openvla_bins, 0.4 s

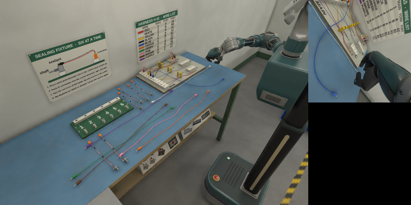R 418 -283 1346, 25 48 84, -79 -40 47, 9, tips 17 30 106, 18 64 108, 6 43 74, -10 40 66, -22 39 60. Base. Camera 1608, -1 -76 -65

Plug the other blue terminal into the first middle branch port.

128 128 127 128 128 128 23 128 128 128 128 128 128 128 128 128 128 128 128 128 128 128 86 118 103
